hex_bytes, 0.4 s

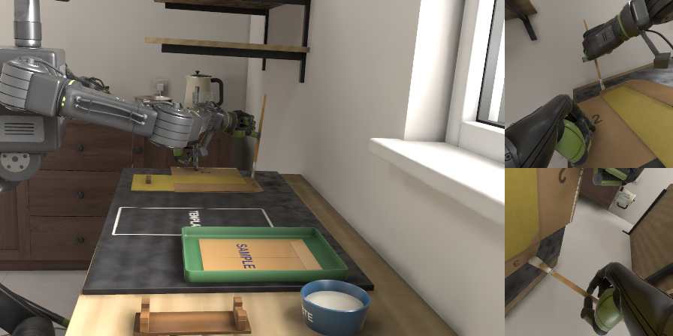R 44 265 1603, 96 23 13, -15 6 99, 0, tips 17 36 107, 19 54 108, 6 45 63, -11 43 56, -22 42 51. L -157 390 1663, 40 84 -36, -91 37 -16, 0, tips 21 -44 80, 17 -47 124, 6 -44 74, -10 -40 66, -22 -39 60. Base. Camera 413, 1 22 97, 100 -6 0

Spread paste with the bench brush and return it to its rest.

83E8117E9800800800FFC800800800800800800800800800800800800800800800800800800800800800FFF800800800800800800800800800800800800800800800800800800
